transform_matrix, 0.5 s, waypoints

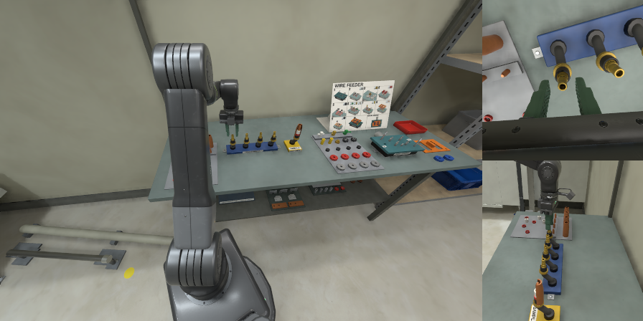R 523 -339 134, 0 0 -100, -53 -85 0, 34. Base. Camera -97 -42 620, 62 -35 -70, -49 -87 0
matrix: 0.847 -0.531 -0.003 0.523 -0.531 -0.847 -0.003 -0.339 -0.002 0.004 -1.000 0.134; gripper: 0.034
base: 0.000 0.000 0.000

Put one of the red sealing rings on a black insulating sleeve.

matrix: 0.847 -0.531 0.000 0.495 -0.531 -0.847 0.005 -0.266 -0.003 -0.004 -1.000 0.144
base: 0.000 -0.001 0.000
